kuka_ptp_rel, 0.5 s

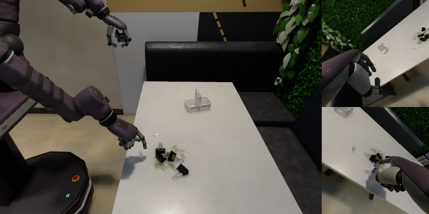R joints 7 45 3 110 -121 18 106, 660 -171 58, -9 0 -100, 100 -1 -9, 0, tips 35 89 106, 29 115 141, 6 32 67, -9 29 61, -21 30 56. L joints -9 5 -2 122 -53 26 44, 579 237 320, 0 0 -100, -100 0 0, 8, tips 16 -25 121, 16 -60 123, 7 -35 80, -9 -32 70, -22 -32 63. Torso joints 522. Camera 827 -711 634, -4 82 -57, 100 4 -1

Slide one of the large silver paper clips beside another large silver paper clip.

R: PTP_REL {A1 2.58, A2 14.97, A3 12.35, A4 -30.33, A5 40.38, A6 11.69, A7 -45.83}
L: PTP_REL {A1 -0.01, A2 -0.06, A3 -0.03, A4 0.12, A5 -0.12, A6 -0.06, A7 0.12}
